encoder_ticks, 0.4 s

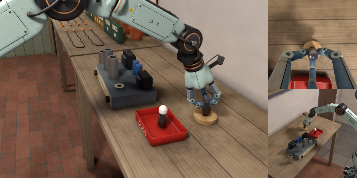R joints 4 45 63 1 36 119, 727 -46 82, 45 -3 -89, -49 -84 -22, 21, tips 0 -18 145, 17 11 145, -15 9 145. Torso joints 241. Base. Camera 206 -589 502, 37 80 -47, 91 -41 2
2088,2557,2770,2057,2456,3405,21,0,-18,145,17,11,145,-15,9,145,241,0,0,2048

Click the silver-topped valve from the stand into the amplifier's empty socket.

2074,2479,2801,2051,2503,3411,27,0,13,125,-21,-15,110,22,-13,111,241,0,0,2048
